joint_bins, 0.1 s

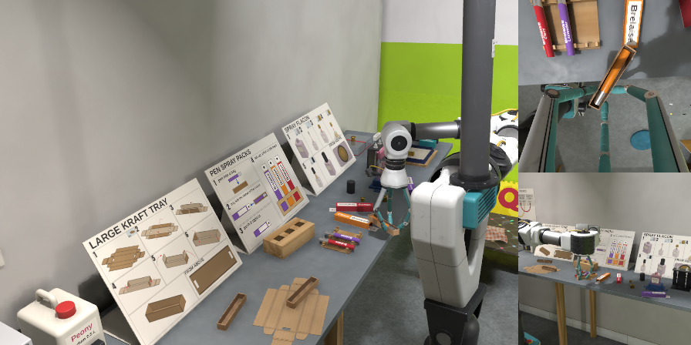R joints 121 92 -119 129 -92 88 -28, 325 -347 859, -1 2 -100, -42 -91 -1, 29, tips 0 -23 199, 17 10 199, -17 10 200. Torso joints 285. Base. Camera -246 899 1621, 62 -68 -39, -76 -65 -5

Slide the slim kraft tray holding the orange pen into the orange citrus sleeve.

134 135 124 127 126 131 107 20 128 128 128 126 129 127 130 129 127 128 128 128 128
